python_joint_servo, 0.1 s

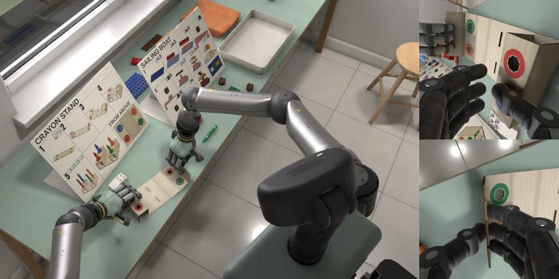R joints 76 31 -86 68 -75 -1 36, 618 -181 58, 1 20 -98, 1 98 20, 0, tips 0 -10 144, 23 5 146, 0 5 146, -23 5 146. L joints 68 34 -93 70 -30 30 47, 629 25 71, 9 -83 -55, -4 55 -84, 6, tips 0 12 145, 23 -11 147, 0 -11 147, -23 -11 147. Torso joints 716. Base. Camera -32 379 1336, 41 -45 -79, -71 -71 3
right.servo_j([1.327, 0.542, -1.507, 1.192, -1.307, -0.013, 0.635])
right.gripper.move(0.000)
right.move_thumb(0.000, -0.010, 0.144)
right.move_index(0.023, 0.005, 0.146)
right.move_middle(0.000, 0.005, 0.146)
right.move_ring(-0.023, 0.005, 0.146)
left.servo_j([1.181, 0.585, -1.622, 1.228, -0.517, 0.523, 0.816])
left.gripper.move(0.006)
left.move_thumb(0.000, 0.012, 0.145)
left.move_index(0.023, -0.011, 0.147)
left.move_middle(0.000, -0.011, 0.147)
left.move_ring(-0.023, -0.011, 0.147)
torso.move(0.716)
base.move(0.000, 0.000, 0.000)

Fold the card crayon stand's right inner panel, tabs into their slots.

right.servo_j([1.412, 0.423, -1.635, 1.164, -1.362, -0.052, 0.752])
right.move_thumb(0.000, 0.010, 0.133)
right.move_index(0.023, -0.006, 0.141)
right.move_middle(0.000, -0.006, 0.141)
right.move_ring(-0.023, -0.005, 0.141)
left.servo_j([1.164, 0.577, -1.625, 1.208, -0.508, 0.534, 0.810])
left.gripper.move(0.022)
left.move_thumb(0.000, 0.028, 0.149)
left.move_index(0.023, -0.012, 0.147)
left.move_middle(0.000, -0.012, 0.147)
left.move_ring(-0.023, -0.012, 0.147)
